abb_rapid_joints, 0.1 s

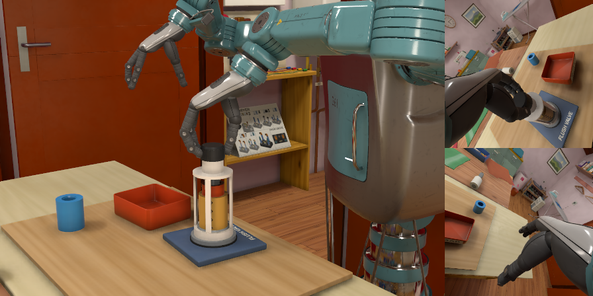R joints 95 44 -63 116 62 -98 63, 526 -182 260, 0 0 -100, 100 0 0, 96, tips 15 -12 123, 21 106 124, 4 106 125. L joints 118 53 -102 131 64 -74 76, 472 173 193, 0 1 -100, -99 13 0, 34, tips 15 -23 124, 22 -71 125, 5 -72 125. Torso joints 253. Base. Camera 669 1128 447, -21 -94 -25, -98 22 -1
T_ROB_R: MoveAbsJ [95.3,43.9,-63.1,115.5,62.1,-98.0,62.5], vmax, fine, tool0;
T_ROB_R: g_MoveTo 96.0;
T_ROB_R: Set_thumb [15.0,-12.0,123.1];
T_ROB_R: Set_index [21.2,105.6,124.3];
T_ROB_R: Set_middle [4.0,106.3,125.3];
T_ROB_L: MoveAbsJ [118.3,52.9,-102.3,130.9,64.2,-73.6,75.9], vmax, fine, tool0;
T_ROB_L: g_MoveTo 33.6;
T_ROB_L: Set_thumb [14.6,-23.2,124.1];
T_ROB_L: Set_index [21.7,-71.3,125.3];
T_ROB_L: Set_middle [4.8,-72.2,124.8];
Set_torso [252.8];
Set_base [0.0,0.0,0.0];

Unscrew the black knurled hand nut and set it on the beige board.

T_ROB_R: MoveAbsJ [95.1,44.0,-63.2,115.6,62.0,-97.9,62.6], vmax, fine, tool0;
T_ROB_L: MoveAbsJ [119.1,42.7,-103.3,128.5,65.4,-90.7,105.1], vmax, fine, tool0;
T_ROB_L: g_MoveTo 18.5;
T_ROB_L: Set_thumb [17.9,-51.4,115.0];
T_ROB_L: Set_index [20.4,-53.3,120.2];
T_ROB_L: Set_middle [4.8,-62.7,122.3];
Set_torso [254.1];
Set_base [-0.1,0.1,0.0];
